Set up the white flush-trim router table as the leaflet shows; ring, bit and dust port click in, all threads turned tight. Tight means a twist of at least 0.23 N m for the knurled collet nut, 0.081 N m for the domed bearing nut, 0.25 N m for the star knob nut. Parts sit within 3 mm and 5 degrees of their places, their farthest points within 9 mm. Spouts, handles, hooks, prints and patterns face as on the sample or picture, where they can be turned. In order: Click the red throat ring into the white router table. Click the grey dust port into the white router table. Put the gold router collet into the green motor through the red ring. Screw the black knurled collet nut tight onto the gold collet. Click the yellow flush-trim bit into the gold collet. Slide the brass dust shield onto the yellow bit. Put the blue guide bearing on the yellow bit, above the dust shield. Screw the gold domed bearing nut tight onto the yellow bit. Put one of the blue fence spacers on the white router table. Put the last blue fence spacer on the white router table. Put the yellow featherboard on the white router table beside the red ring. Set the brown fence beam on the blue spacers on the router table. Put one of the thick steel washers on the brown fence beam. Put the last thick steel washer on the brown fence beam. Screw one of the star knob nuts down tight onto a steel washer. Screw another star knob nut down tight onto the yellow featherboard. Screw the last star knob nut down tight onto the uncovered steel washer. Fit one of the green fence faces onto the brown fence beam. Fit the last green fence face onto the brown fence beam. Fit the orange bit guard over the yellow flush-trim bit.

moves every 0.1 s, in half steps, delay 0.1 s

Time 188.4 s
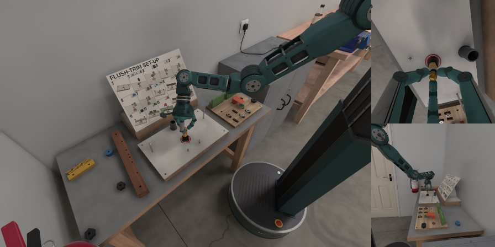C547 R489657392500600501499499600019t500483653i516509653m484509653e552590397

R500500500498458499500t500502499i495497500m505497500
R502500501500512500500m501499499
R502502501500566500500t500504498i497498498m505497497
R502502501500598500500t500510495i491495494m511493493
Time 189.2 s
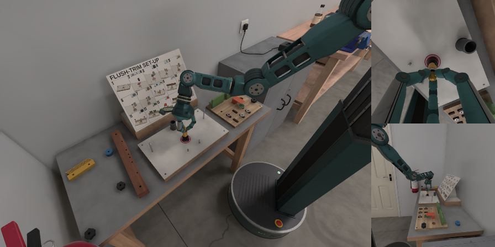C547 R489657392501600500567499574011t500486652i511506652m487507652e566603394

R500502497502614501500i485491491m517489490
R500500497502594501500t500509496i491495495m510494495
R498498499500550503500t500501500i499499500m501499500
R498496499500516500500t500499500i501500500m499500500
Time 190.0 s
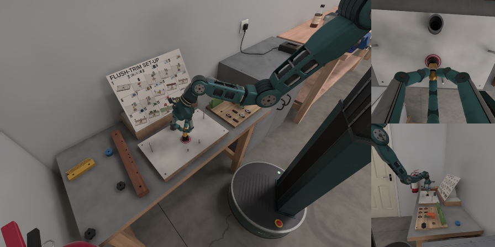C547 R489657392500600500592500538018t500482652i514508652m485509652e570607390

R499500502500388500500i502501499
R499500502498386499500i501501500
R499498502498384499500i501501500
R499498502499388502500t500505500i498499501m503498500
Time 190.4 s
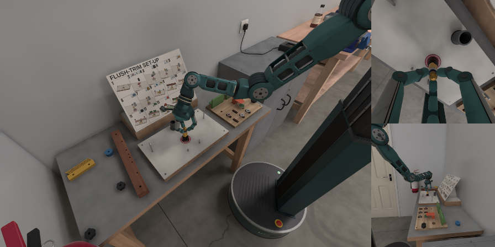C547 R489657392501600500544499590022t500481652i516509652m483510652e560599396

R500500500499392502500
R500500500500406500500t500505500i497498501m504498501
R500500500498446499500t500500499i496498500m504498500
R500500500498494499500i495497500m499500500
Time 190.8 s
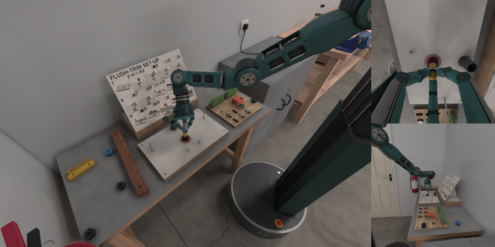C547 R489657392500600500473500596015t500484653i513508653m486508653e548585397

R500502500500550500500t500501499i499499499m502499499
R500502500502590501500t500508497i493496495m509495495
R503502500500610500500t500512495i488493492m515491492
R501502498500614500500t500515493i483490489m520489488
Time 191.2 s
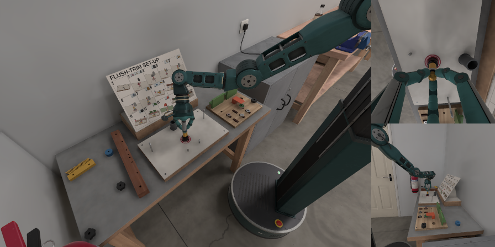C547 R489657392500600500515500599013t500485652i512507652m486508653e558597396

R501502498500614500500m518489489
R501502498500614500500i484491490
R500502497502616501500
R500502497502606501500
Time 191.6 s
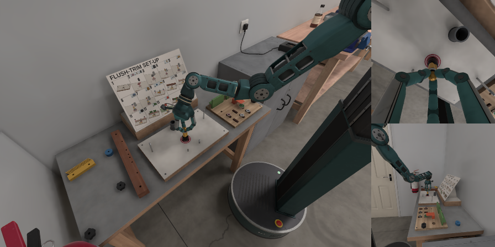C547 R489657392501600500583499555011t500485652i511506651m487507652e569606391

R497502497500564503500
R497502497500524503500
hold
hold
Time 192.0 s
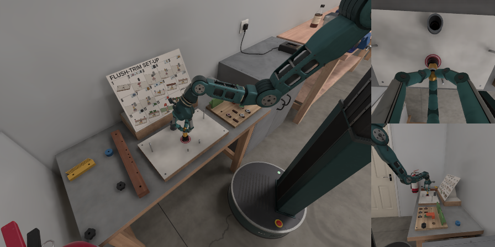C547 R489657392499600499598501519012t500486652i511506651m487507652e572608389

R497500497t500510495i489493494m513493493
R497498497t500503499i497498499m504498499
Rt500499500i501500500m499500500
R498498499501492498500t500498500m499501500
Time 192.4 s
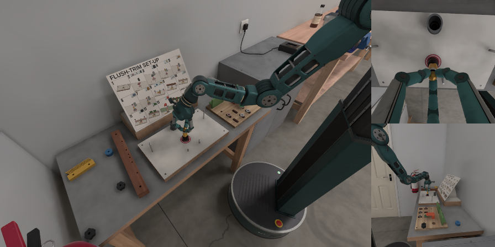C547 R489657392499600500598501519014t500485652i513507652m486508653e572608389

R498498499501452498500t500498500i501501499m499501499
R500500500501410498500t500498499i501501499m498501499
R499500502500390500500t500498500i501501499
R499500502499386502500m498501500
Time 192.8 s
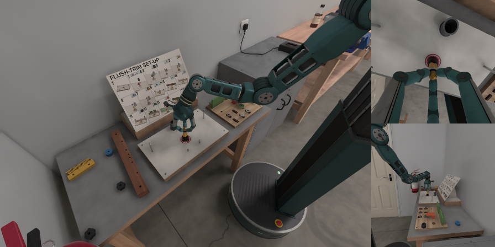C547 R489657392500600501568499573019t500482652i515508652m484509652e567605393

R497500500499386502500i502501500
R497500500500386500500t500502501i499500501m501499501
R497498500500390500500t500504500i498499501m503498500
R499498502498396499500t500505500i497498501m504498500
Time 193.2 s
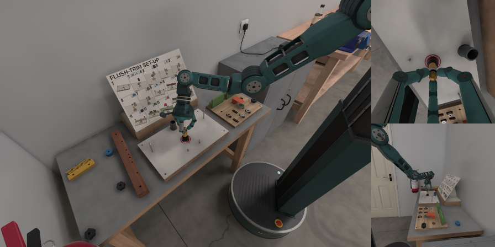C547 R489657392500600501504499600018t500483653i515509652m485509653e554593397

R500500500498428499500t500501500i496498500m505497500
R501500498500472500500i495497500m501500500
R502502501500528500500m500500499
R502502501500574500500t500506498i495497497m507496496
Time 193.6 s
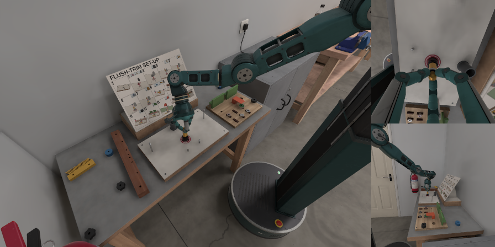C547 R489657392500600500487500599015t500483653i511507653m485509653e549587397

R503502500500602500500t500511495i490494493m514492493
R503502500500612500500t500516492i484491489m519489489
R501502498500614500500i483490489m518489489
R501502498500614500500
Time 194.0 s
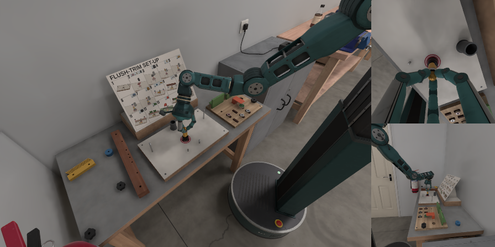C547 R489657392501600500554499584012t500485652i511506652m487507652e563602395

R501502498502614501500
R500502497502614501500t500514493i485491490m516490490
R498500496500586503500t500507497i492496496m508495496
R497498497500542503500t500499500i500500501m500500501
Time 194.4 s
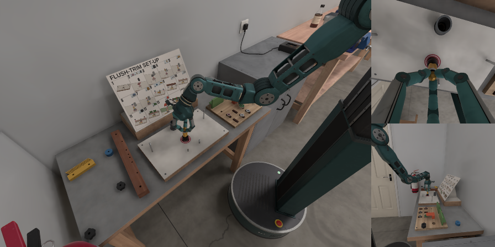C547 R489657392500600499598500521012t500485652i512507652m487507652e572608390

Ri501500500m499500500
Rt500498499i501500499m499501499
R498500499501470498500t500498500i501501499m499501499
R500500500501426498500t500497500i502501499m498501499
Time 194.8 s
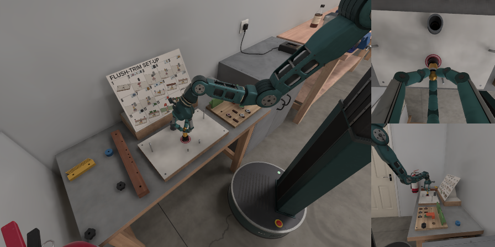C547 R489657392500600500597500526017t500483652i514508653m485508652e571608390

R499500502500396500500i502501499
R499500502499386502500t500498500m498501500
R499498502499386502500
R499498502500386500500t500501500i501501501
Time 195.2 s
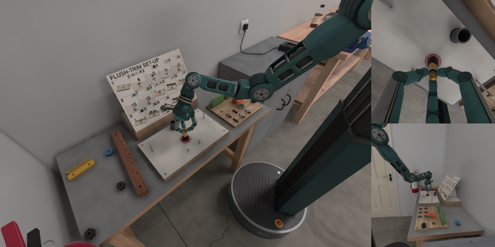C547 R489657392500600500550500587022t500480652i516509652m483510652e563601395

R497498500500388500500t500505500i497498501m503498501
R498500499500396500500
R498500499498414499500t500505500i496497500m504498500
R500500500498452499500t500499500i495497500m505497500
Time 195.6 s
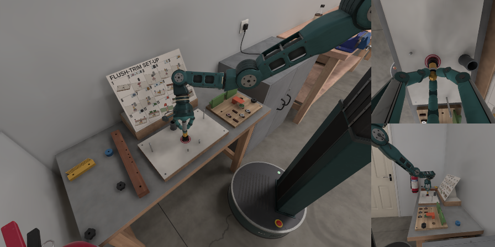C547 R489657392500600500474500597015t500485653i513508653m485509653e549587397

R500500500500500500500t500501499i499499499m502499499
R502502501500552500500t500506497i494496496m508495495
R502504501500590500500t500511495i488493492m513492492
R502502501500608500500t500511495i487493493m514492492
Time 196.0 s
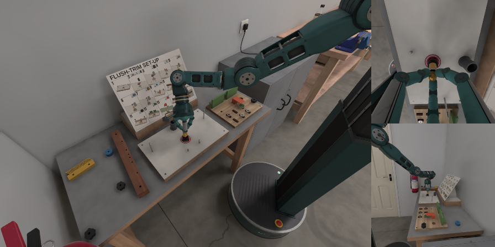C547 R489657392500600500506500600013t500485652i512507652m487508652e554593397

R500502500502614501500t500512495i486492492m515492492
R501502498500614500500t500513494i485491491m516491491
R501502498500614500500t500514493i484491490m518490489
R501502498500614500500
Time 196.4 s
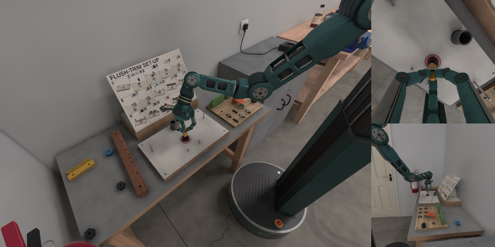C547 R489657392501600500583500555012t500486652i511506652m487507652e567605393

R500502497502604501500t500510495i488493493m512493493
R498500499502566501500t500503499i497498499m504498499
R498498499t500499500i501500500m499500500
R498498499t500498500m499501500
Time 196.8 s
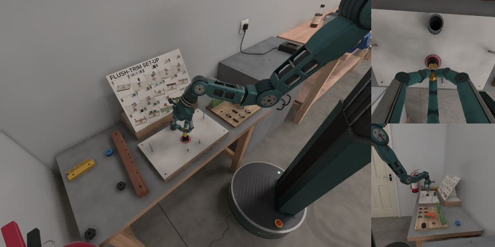C547 R489657392500600500598500519014t500485652i512507653m486508653e572608389

R498498499500488500500t500498499i501501499m499501499
R500500500500450500500t500498499i501501499m498501499
R500500500500410500500t500497500i502501499m498501499
R500500500498390499500m498501500
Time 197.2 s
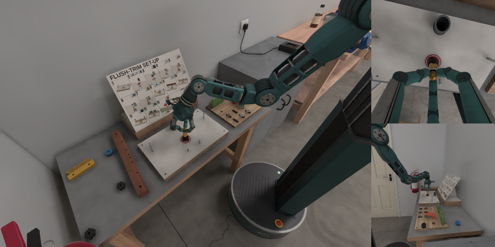C547 R489657392500600501586500550019t500482652i514508652m484509652e569606391

R499500502498384499500
R499500502500384500500i502501500
R499498502499386502500t500502501i499499501m502499501
R498498499497394500500t500504501i498499501m503498501
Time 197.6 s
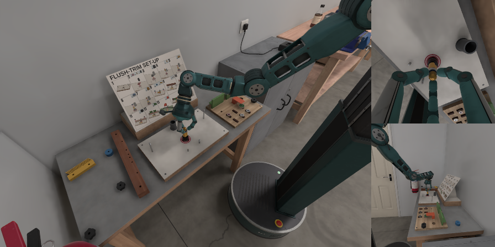C547 R489657392500600501521499598022t500481652i516509652m483510652e558597396

R497498500498400499500t500505500i497498501m504498500
R500500500500432500500t500506500i496498500m505497500
Rt500501500i495497500m501499500
R502502501500528500500t500500499i495497500m501499499
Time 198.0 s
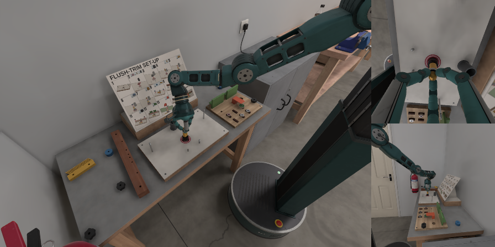C547 R489657392500600500472500596015t500485654i513507653m485508654e548585397

R502504501500574500500t500506497i495497497m508496496
R502504501500602500500t500513494i490494493m515491492
R503504500500612500500t500517492i484491489m520488488
R501502498500616500500
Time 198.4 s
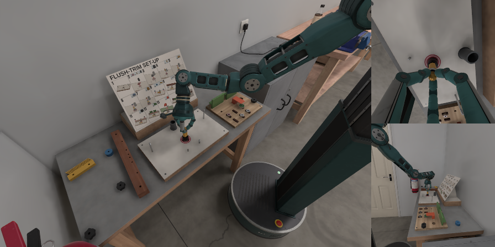C547 R489657392500600500535500594012t500485653i511506652m487508653e560599396

R501502498500616500500m518489489
R501504498500616500500m518489489
R501504498502614501500m518489489
R498504499500586503500
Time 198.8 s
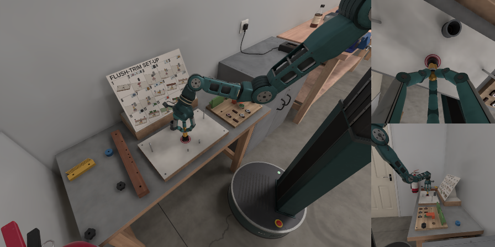C547 R489657392501600500593499537012t500486653i511506652m487507653e570607390

R498504499500542503500
hold
hold
R498502499t500514493m517489490
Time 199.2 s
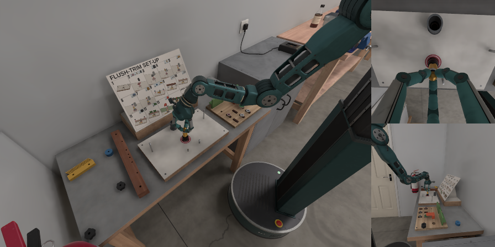C547 R489657392500600500598501519012t500486652i511507652m487508653e572608389

R498500499t500507497i492495496m508495496
R498498499t500499500i500500501m501500500
Ri501500500m499500500
R498498499500492500500t500499500i501501500m499501500
R498500499500454500500t500498499i501501499m499501499
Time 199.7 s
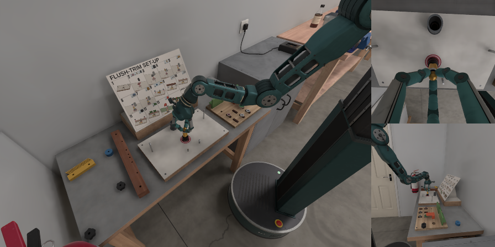C547 R489657392500600500598500521016t500484653i513508653m485509653e572608389

R500500500501412498500t500497499i502501499m497501499
R499500502500390500500t500496500i504502499
R499500502498386499500i504502499
R499500502498386499500
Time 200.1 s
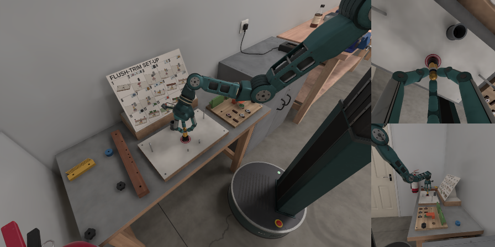C547 R489657392501600501560499580023t500480652i517510652m483510652e565603394

R499498502499386502500t500503500i498499500m502499500
R498498499499390502500t500505500m504498500
R498500499500400500500t500505500
R500498500500430500500t500505500i497498500m504498500
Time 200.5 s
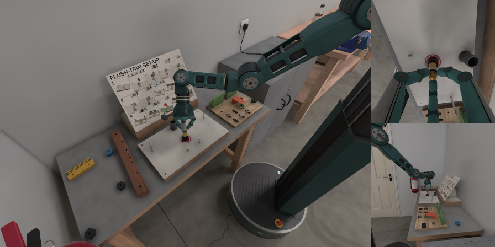C547 R489657392500600500486500599018t500484653i515509652m485509653e551589397

R500498500498468499500t500500499i497498501m500500499
Rt500500499i497498500m500500499
R499500502500500500500i496498500
Ri499499499
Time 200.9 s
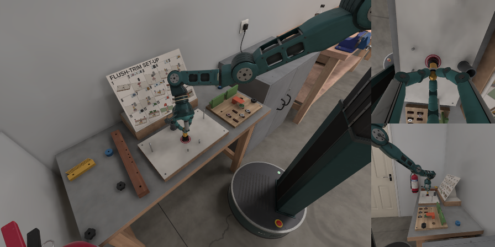C547 R489657392500600500472500596016t500484652i513507653m485509652e547584397

Rt500505498i493496496m507496497
Rt500509496i489494494m511494495
R502502501t500511495i487493493m513493493
R502502501500530500500t500513494i485491491m515492492
R502502501500570500500t500515492i483490489m517490490
R503502500500598500500t500516491i481489487m518489488
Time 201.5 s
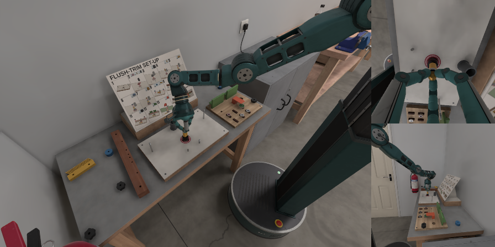C547 R489657392500600500495500600012t500485652i511506652m487507651e552591397

R501502498500610500500t500518490i479488486m521488487
R501502498500614500500t500520488i477486483m523486484
R501504498500614500500t500521488i476485482m524486483
R500504497502616501500
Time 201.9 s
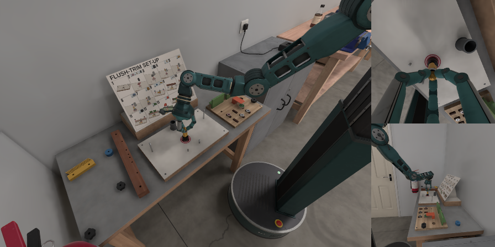C547 R489657392501600500568500573011t500486652i511506651m488507651e566604394

R500504497502616501500i476485482
R500504497500590503500
R497504497500546503500
hold
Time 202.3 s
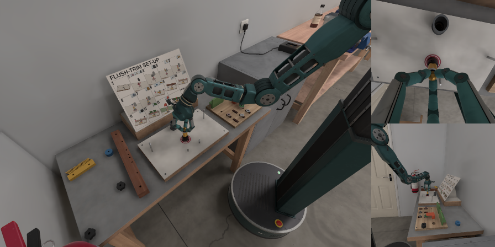C547 R489657392500600500598500521011t500486652i511506651m488507651e572608389

R497504497500502500500
hold
hold
R497500497t500511495i487492493m512492493
R497498497t500499500i499500500m501500500
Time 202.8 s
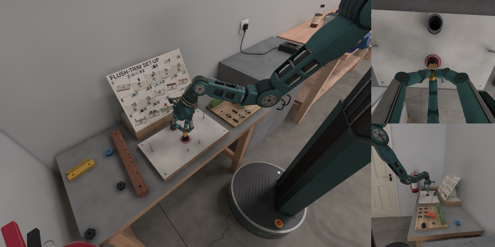C547 R489657392500600500598500520011t500486652i511506651m488507651e572608389

Ri501500500m499500500
R497498497500492500500t500499500i501501500m499501500
R498500499501454498500t500498499i501501499m499501499
R498500499501412498500i501501499m498501499
